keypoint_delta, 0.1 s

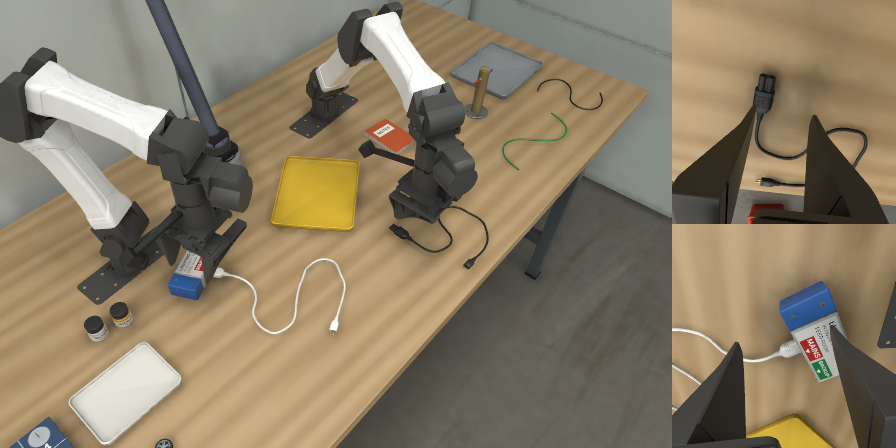R -253 777 596, -3 100 1, -87 -3 48, 75. L 135 808 773, 2 100 -1, 67 -1 74, 46. Camera 865, 0 74 67, 100 0 0

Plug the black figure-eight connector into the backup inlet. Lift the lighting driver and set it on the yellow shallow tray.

R492509508505500514493500487 L494507485500501500498501501
